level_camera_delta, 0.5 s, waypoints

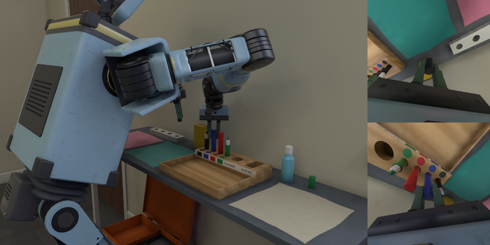R 118 337 1215, 2 98 18, -100 1 9, 19. L -18 298 1410, 18 98 -1, 9 0 100, 19. Base. Camera 452, 0 23 97, 100 0 0

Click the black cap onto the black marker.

R499503500500500500512 L499503500500500500490
